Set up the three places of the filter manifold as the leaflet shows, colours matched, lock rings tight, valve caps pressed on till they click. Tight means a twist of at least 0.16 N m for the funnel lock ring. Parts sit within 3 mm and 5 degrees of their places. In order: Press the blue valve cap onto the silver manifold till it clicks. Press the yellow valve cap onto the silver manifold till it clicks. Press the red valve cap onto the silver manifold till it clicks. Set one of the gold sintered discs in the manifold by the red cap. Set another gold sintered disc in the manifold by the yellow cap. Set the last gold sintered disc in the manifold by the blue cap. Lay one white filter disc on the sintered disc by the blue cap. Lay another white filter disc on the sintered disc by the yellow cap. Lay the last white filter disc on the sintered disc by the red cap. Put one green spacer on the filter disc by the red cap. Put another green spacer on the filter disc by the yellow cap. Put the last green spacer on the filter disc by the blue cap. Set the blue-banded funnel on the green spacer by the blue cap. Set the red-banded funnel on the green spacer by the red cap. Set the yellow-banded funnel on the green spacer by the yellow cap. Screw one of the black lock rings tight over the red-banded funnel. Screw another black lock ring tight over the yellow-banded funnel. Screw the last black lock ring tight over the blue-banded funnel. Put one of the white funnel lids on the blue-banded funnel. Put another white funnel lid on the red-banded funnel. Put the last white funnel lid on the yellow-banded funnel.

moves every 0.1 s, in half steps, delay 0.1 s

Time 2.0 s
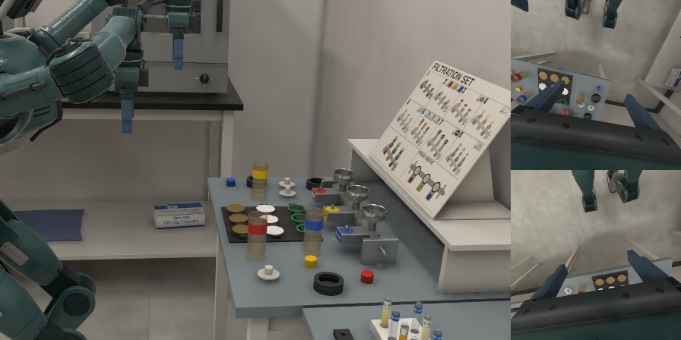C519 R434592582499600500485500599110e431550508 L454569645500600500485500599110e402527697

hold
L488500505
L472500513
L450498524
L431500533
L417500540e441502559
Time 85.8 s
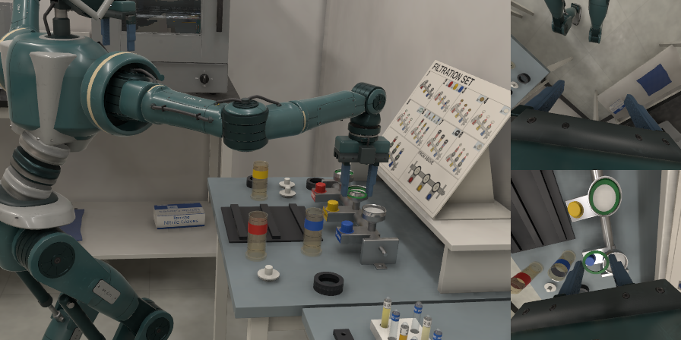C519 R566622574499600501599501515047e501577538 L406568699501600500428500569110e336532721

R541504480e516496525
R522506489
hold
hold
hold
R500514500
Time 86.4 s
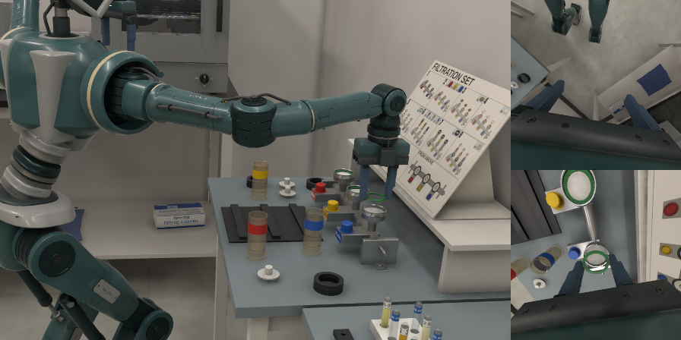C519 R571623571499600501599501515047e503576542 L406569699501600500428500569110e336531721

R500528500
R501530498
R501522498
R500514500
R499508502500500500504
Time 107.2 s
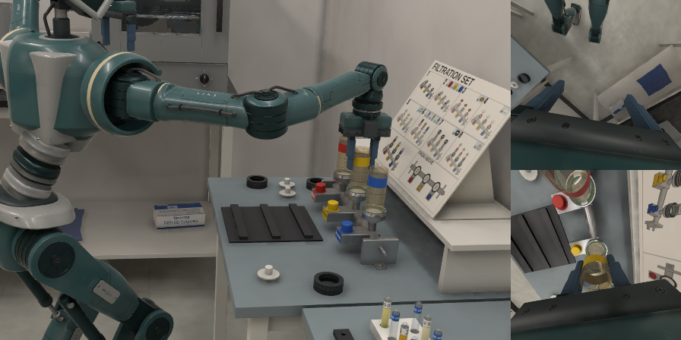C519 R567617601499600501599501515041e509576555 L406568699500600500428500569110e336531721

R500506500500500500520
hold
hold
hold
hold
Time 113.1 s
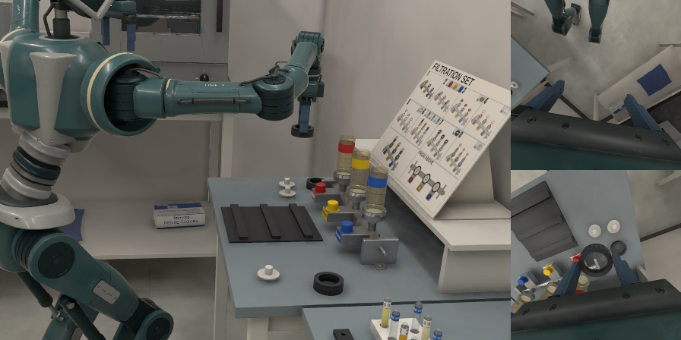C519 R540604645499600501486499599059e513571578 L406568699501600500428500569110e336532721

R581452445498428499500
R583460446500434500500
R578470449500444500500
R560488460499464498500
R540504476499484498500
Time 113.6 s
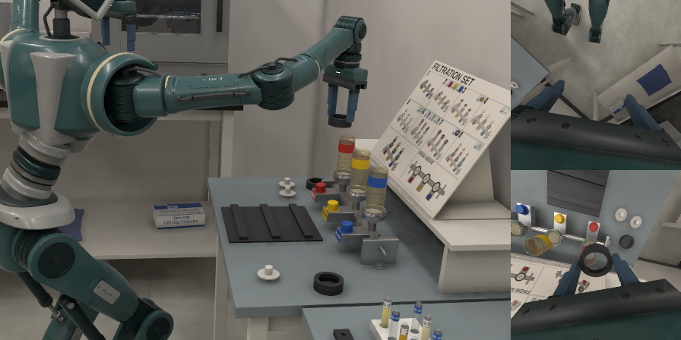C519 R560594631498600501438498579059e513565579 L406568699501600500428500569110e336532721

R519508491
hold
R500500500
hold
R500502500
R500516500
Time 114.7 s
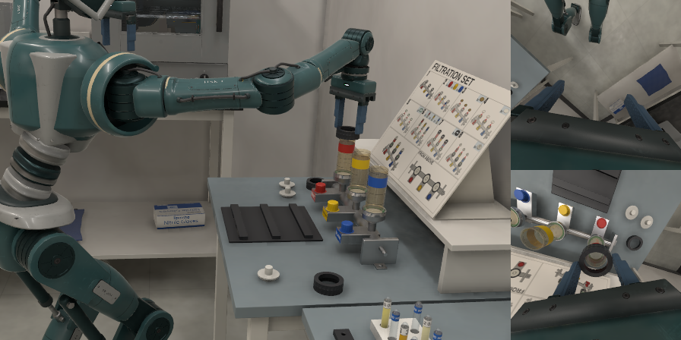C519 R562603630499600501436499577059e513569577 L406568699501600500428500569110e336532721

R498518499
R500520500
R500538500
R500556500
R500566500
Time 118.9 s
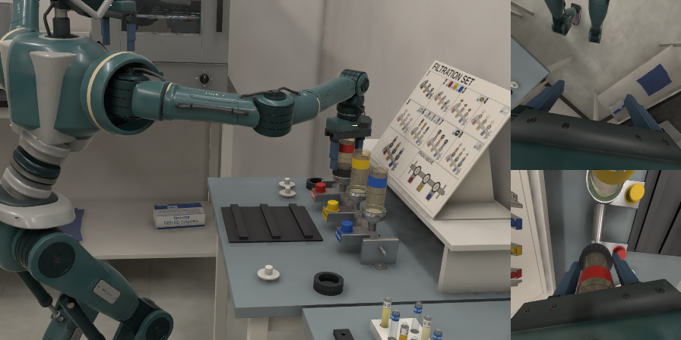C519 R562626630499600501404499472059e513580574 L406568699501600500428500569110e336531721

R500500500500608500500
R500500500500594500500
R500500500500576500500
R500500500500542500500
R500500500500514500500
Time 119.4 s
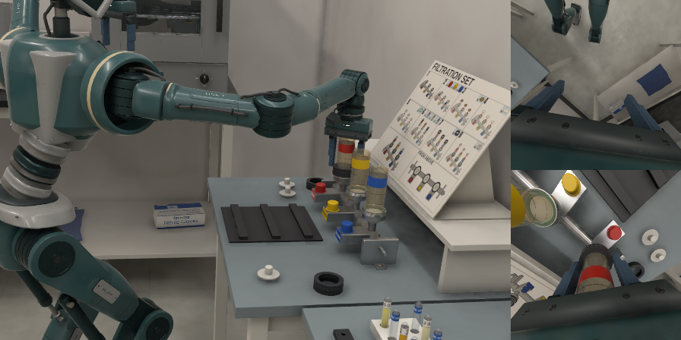C519 R562626630499600501411499545059e513580574 L406569699500600500428500569110e336531721

hold
hold
R500500500500500500508
hold
hold
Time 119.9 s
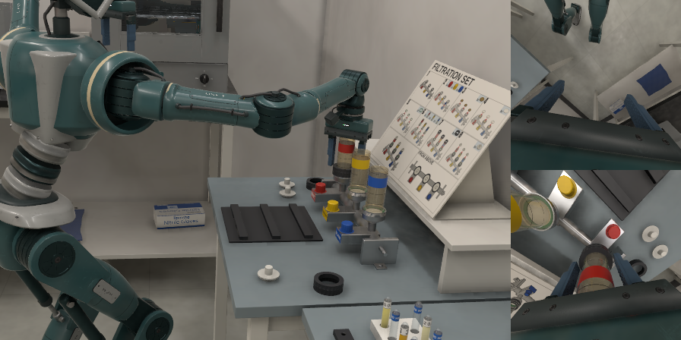C519 R562626630499600501411499546067e513580574 L406568699501600500428500569110e336531721

hold
R500500500500484500500
R500500500500456500500
R500500500500426500500
R500500500500404500500
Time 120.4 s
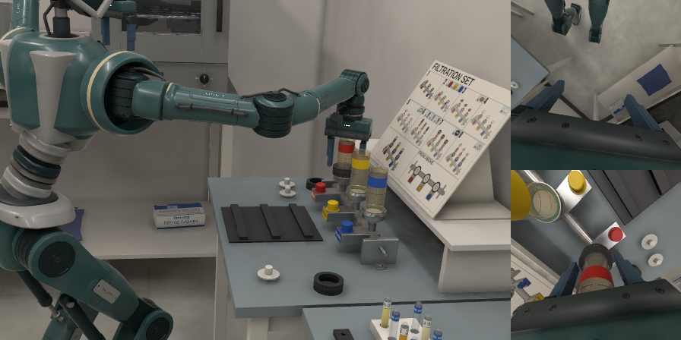C519 R562626630499600501401499517067e513580574 L406568699501600500428500569110e336531721

R500500500500394500500
R500498500500388500500
R500498500500390500500
R500500500500388500500
R500502500500388500500
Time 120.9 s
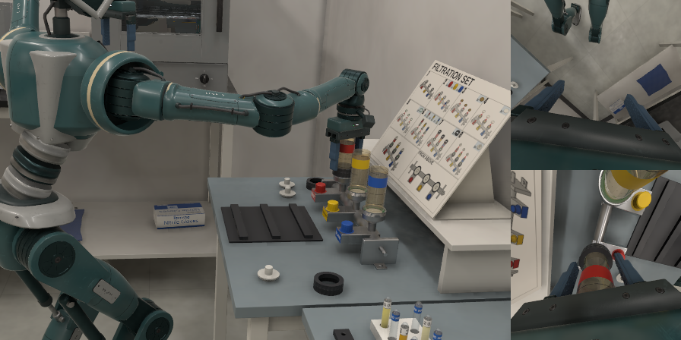C519 R562626630499600501433500425067e513580574 L406568699501600500428500569110e336531721

R500500500500388500500
R500500500500390500500
R500500500500390500500
R500500500500390500500
R500498500500388500500
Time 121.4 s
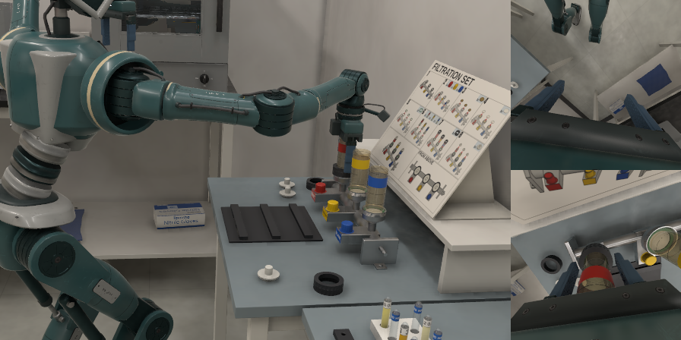C519 R562626630499600501529501404067e513580574 L406568699501600500428500569110e336531721

R500498500500388500500
R500500500500390500500
R500500500500388500500e501492498
R500500500500388500500
R500498500500388500500
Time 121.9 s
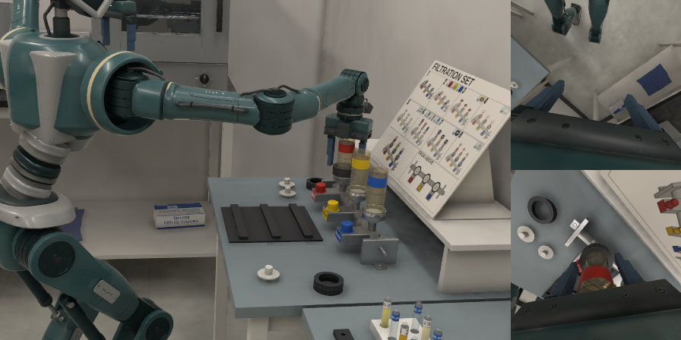C519 R562626630499600501597501477067e513578574 L406569699500600500428500569110e336531721

R501500498500390500500
R502500499500390500500
R500500500499390502500
R499500502499388502500
R500500500500390500500
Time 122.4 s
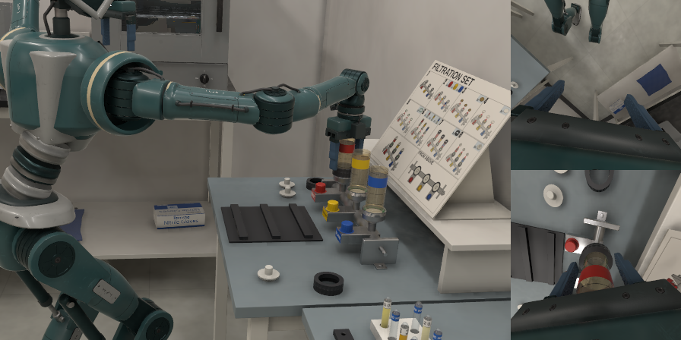C519 R562626630499600501570501571067e513578574 L406568699501600500428500569110e336531721

R500500500500390500500
R500498500500388500500
R500498500500390500500
R500500500500388500500
R500500500500396500500
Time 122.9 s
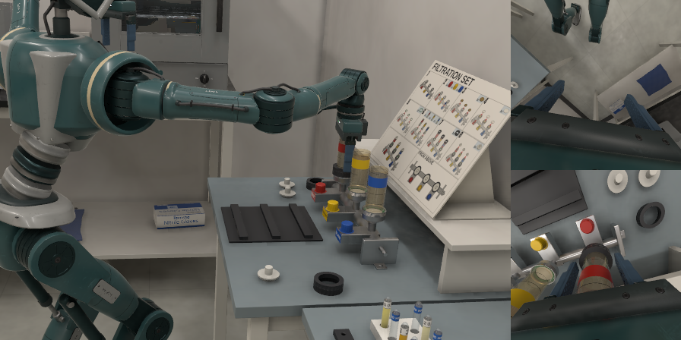C519 R562626630499600501475499597067e513578574 L406568699501600500428500569110e336531721

R500500500500414500500
R500500500500440500500
R500500500500472500500
hold
hold
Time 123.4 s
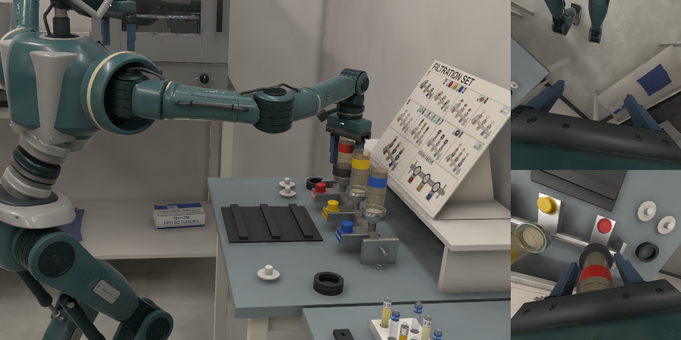C519 R562626630499600501435499576067e513578574 L406568699500600500428500569110e336531721

R500500500500500500489
hold
hold
hold
R500500500499504502500
R500500500500530500500
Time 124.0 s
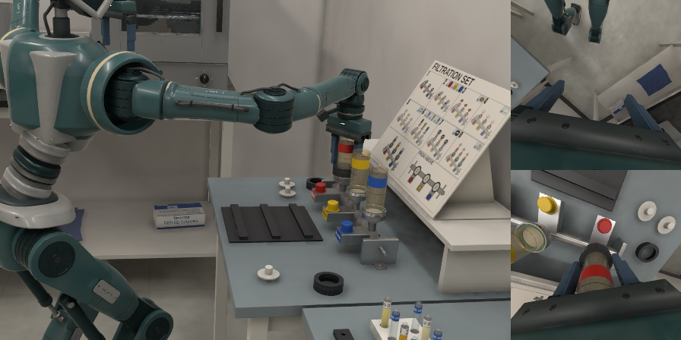C519 R562626630499600501435499576059e513578574 L406568699501600500428500569110e336531721

R500500500500560500500
R500500500500586500500
R500500500500602500500
R500500500500608500500
R500500500500610500500e502492501
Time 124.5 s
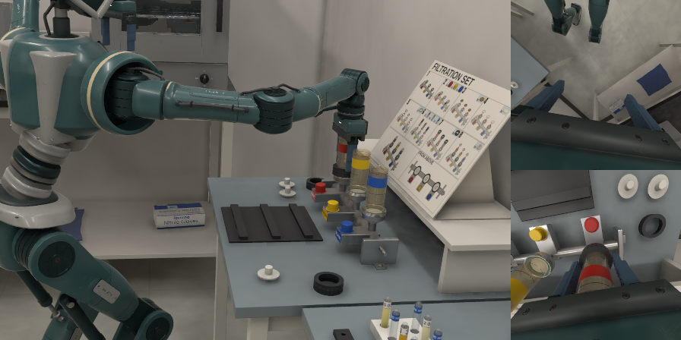C519 R562626630499600501498499600059e513578574 L406568699500600500428500569110e336531721

R500500500500612500500
R500500500500612500500
R500500500500610500500
R500500500500610500500
R500500500500612500500
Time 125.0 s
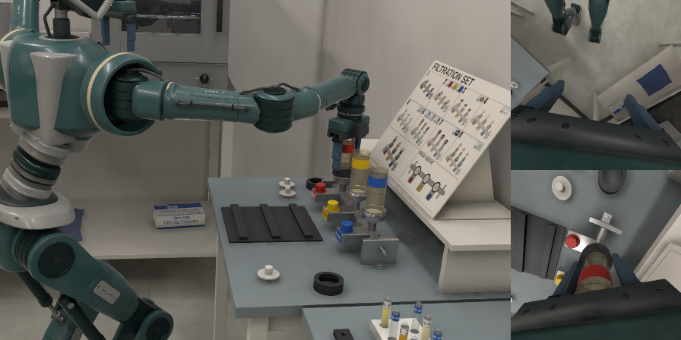C519 R562626630499600501585501553059e513578574 L406568699501600500428500569110e336532721

R500500500500612500500
R500500500500612500500
R500500500498610499500
R500500500498610499500
R500500500500612500500
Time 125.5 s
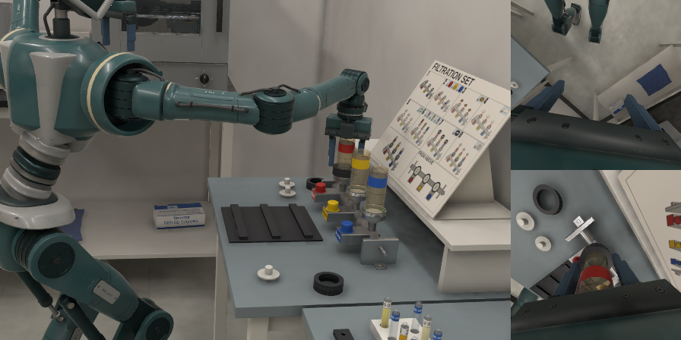C519 R562626630499600500589501455059e513579574 L406568699500600500428500569110e336532721

R500500500501612498500
R500500500501612498500
R500500500500612500500
R500502500500612500500
R500502500500610500500
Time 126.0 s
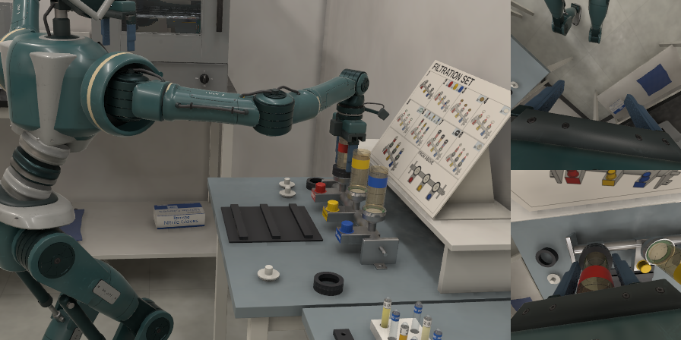C519 R562626630499600501506501400059e513579574 L406568699501600500428500569110e336532721

R500502500500610500500
R500502500500612500500e500498500
R500502500500612500500
R500502500500610500500
R500502500500610500500
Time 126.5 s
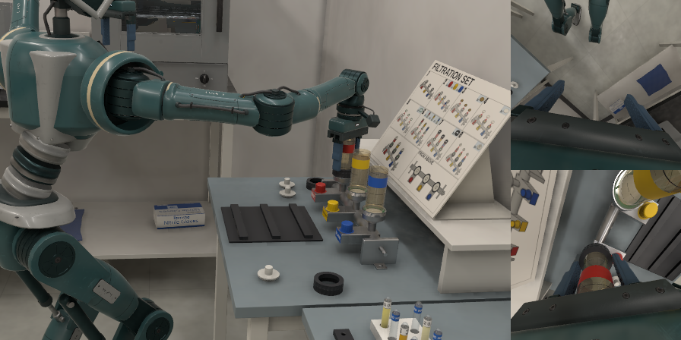C519 R562626630499600501418500443059e513580574 L406568699501600500428500569110e336531721

R500502500500612500500
R500502500500608500500
R500500500500594500500
R500500500500576500500
R500500500500544500500
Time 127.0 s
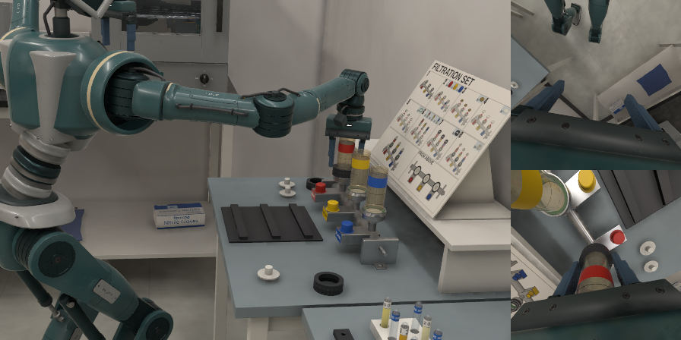C519 R562626630499600501406499533059e513580575 L406569699500600500428500569110e336531721

hold
hold
hold
R500500500500500500508
hold
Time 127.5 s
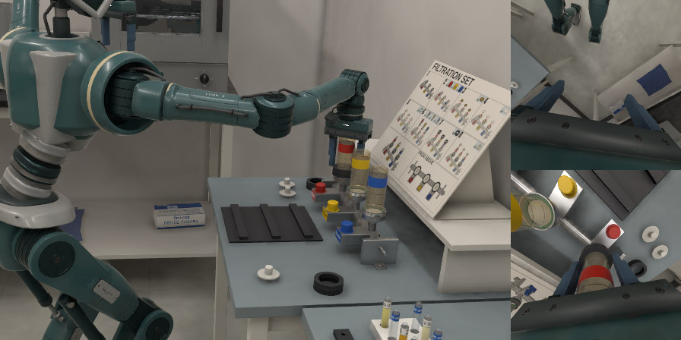C519 R562626630499600501411499545059e513581575 L406568699501600500428500569110e336531721

hold
hold
R500500500500480500500
R500500500500446500500
R500500500500416500500
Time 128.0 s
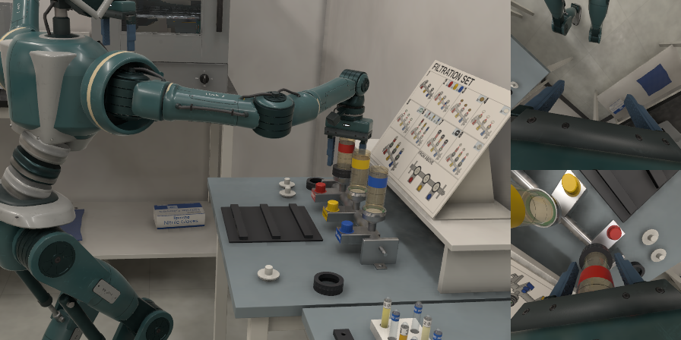C519 R562626630499600501404499528067e513581575 L406568699501600500428500569110e336531721

R500500500500398500500
R500500500500392500500
R500500500500390500500e501492498
R500500500500390500500
R500500500500388500500
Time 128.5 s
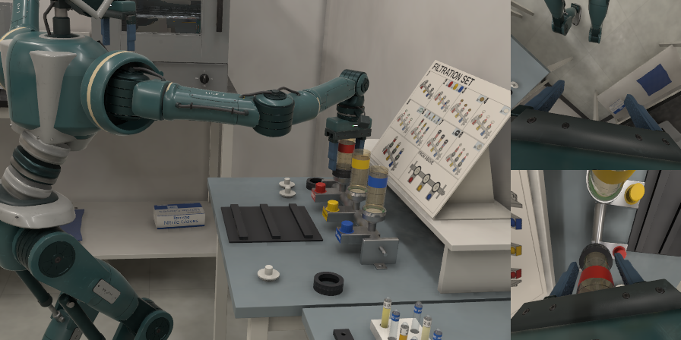C519 R562626630499600501423500436067e513579574 L406568699501600500428500569110e336531721

R500500500500388500500
R500500500500388500500
R500500500500390500500
R500498500500388500500
R500498500500388500500
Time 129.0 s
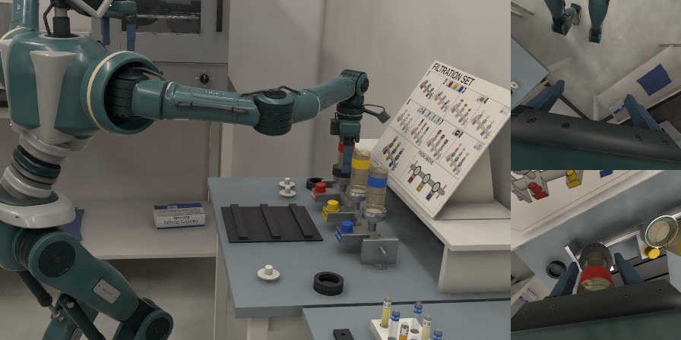C519 R562626630499600501517501401067e513579574 L406569699500600500428500569110e336531721

R500500500500390500500
R500500500500390500500
R500500500500388500500
R500500500500390500500
R500500500500390500500
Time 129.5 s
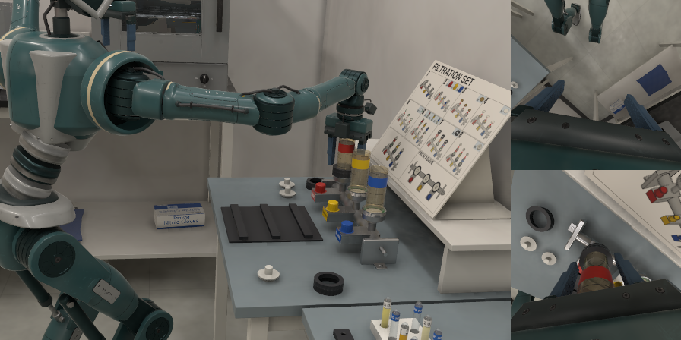C519 R562626630499600501593501463067e513579574 L406568699501600500428500569110e336531721

R500500500499388502500
R500500500499388502500
R500500500500394500500
R500500500500404500500
R500500500500428500500
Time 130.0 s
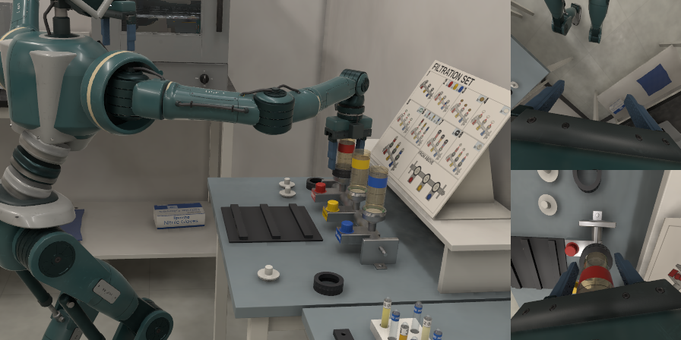C519 R562626630499600501582501557067e513578574 L406568699501600500428500569110e336531721

R500500500500466500500
hold
hold
hold
R500500500500500500489
hold
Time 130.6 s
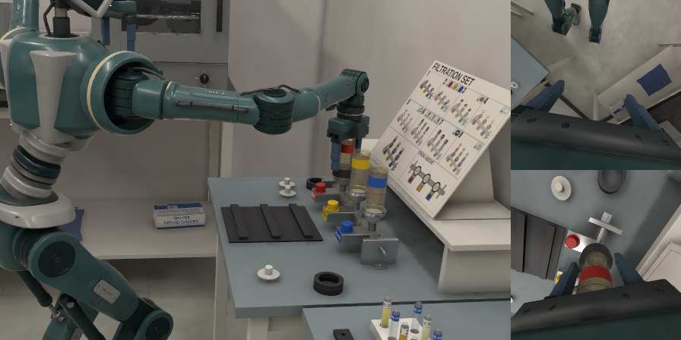C519 R562626630499600501573500569061e513578574 L406568699501600500428500569110e336531721

hold
hold
R500500500500520500500
R500500500500556500500
R500500500500586500500
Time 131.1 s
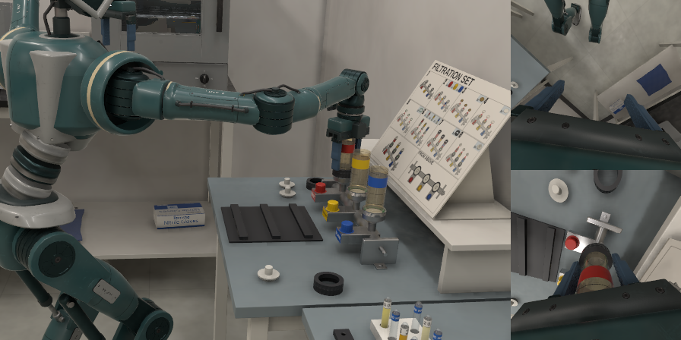C519 R562626630499600501584500554058e513579574 L406568699501600500428500569110e336531721

R500500500500602500500
R500500500500608500500e502494501
R500500500500610500500
R500500500500612500500
R500500500500612500500
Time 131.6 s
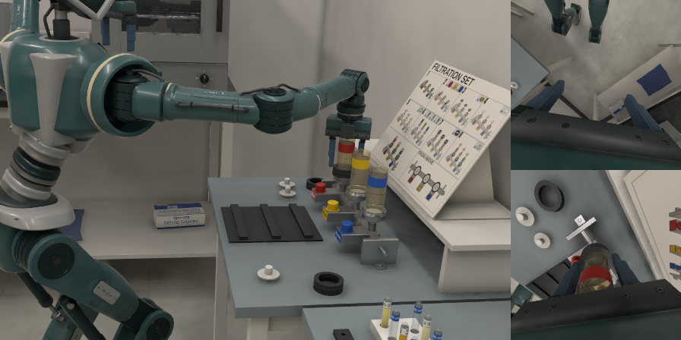C519 R562626630499600501592502460058e513578574 L406568699500600500428500569110e336532721

R500500500500612500500
R500500500500610500500
R500500500500610500500
R500500500500610500500
R500500500498612499500
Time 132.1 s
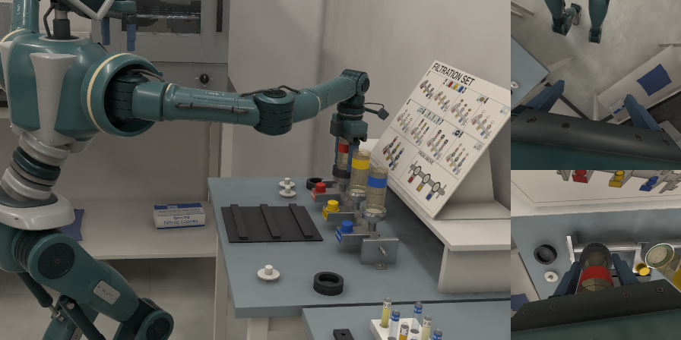C519 R562626630498600501513501401058e513579574 L406568699500600500428500569110e336532721

R500500500498612499500
R500500500500612500500
R500500500500610500500
R500500500500610500500
R500500500500610500500
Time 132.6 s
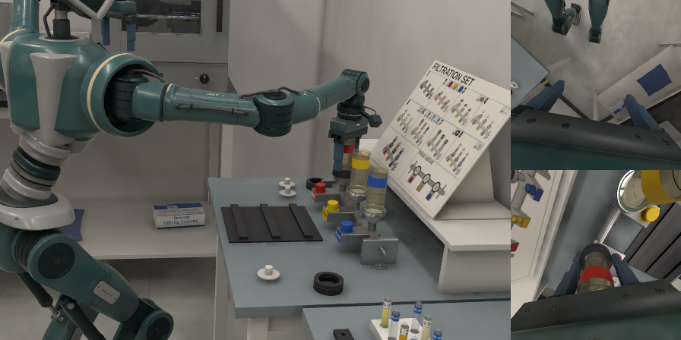C519 R562626630499600501422499438058e513580575 L406568699501600500428500569110e336532721

R500500500500612500500e499498498
R500500500500612500500
R500502500500608500500
R500504500498600499500
R500502500498568499500
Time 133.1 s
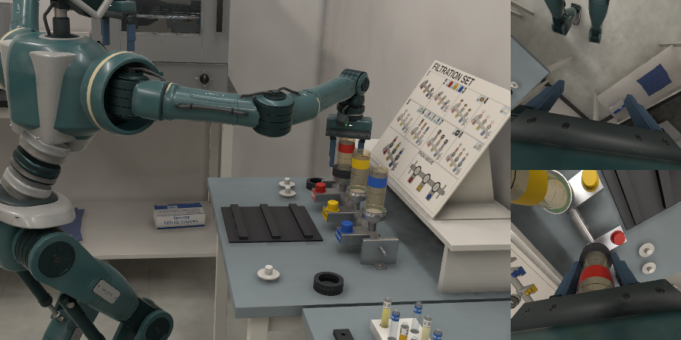C519 R563626630499600501405499532056e513580575 L406569699501600500428500569110e336531721

R500502500500530500500
hold
hold
R500500500500500500515
hold
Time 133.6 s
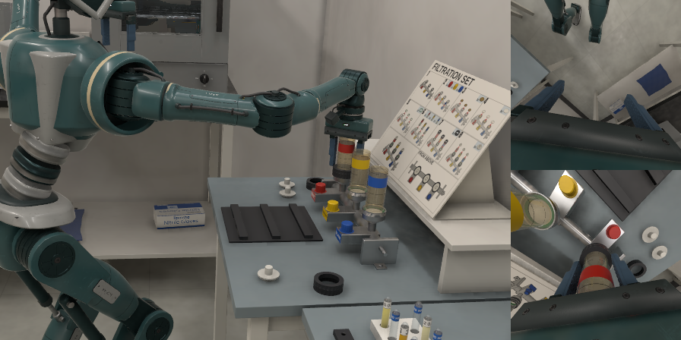C519 R562626630499600501410499544059e513580574 L406568699501600500428500569110e336531721

hold
hold
R500498500500494500500
R500496500500480500500
R500492500498462499500
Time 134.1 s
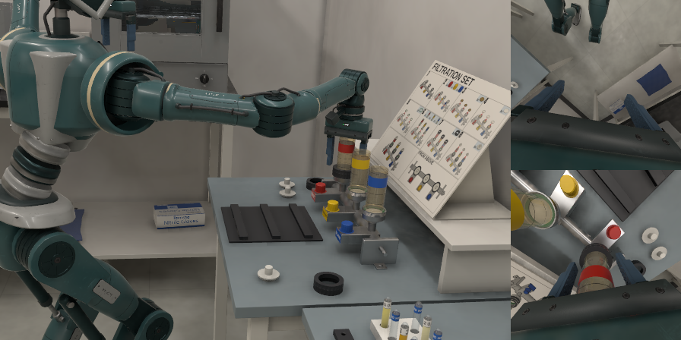C519 R562626630499600501408499538071e513580574 L406568699501600500428500569110e336531721

R500490500494440500500
R500492500489426501500
R500496500483422502500
R502498499478422498500
R502500499477420494500
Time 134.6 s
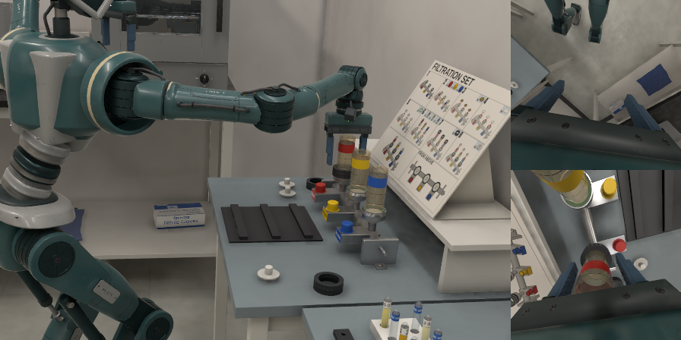C519 R563624630502599489403499475071e513578579 L406568699500600500428500569110e336531721

R502498499478418490500
R502498499481420487500
R502500499482420483500
R502500501484420481500
R502500501487420480500
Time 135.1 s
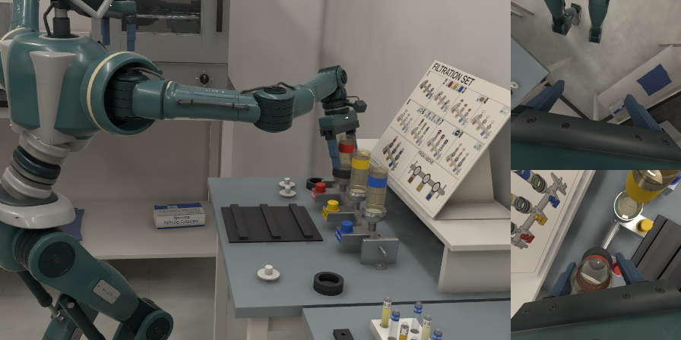C519 R563624630528594483447500415071e513578573 L406569699500600500428500569110e336531721

R504500501491418479500
R504500501496418478500
R503500503498420477500
R501504504502420476500
R499512504506420479500
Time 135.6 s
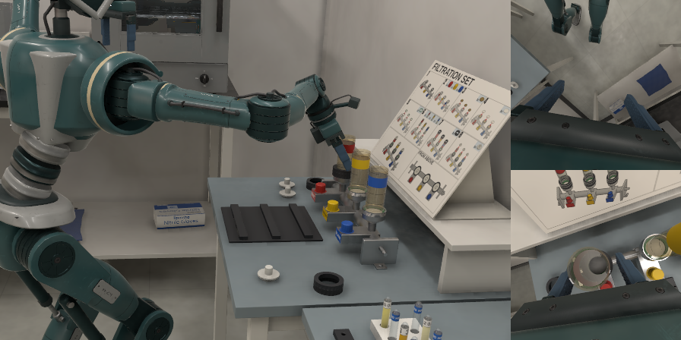C519 R564625630552585511520501402071e509578554 L406569699501600500428500569110e336531721

R499518504507420483500
R499522504505422491500
R499522504503428497500
R499516504502444501500
R499510502500462500500
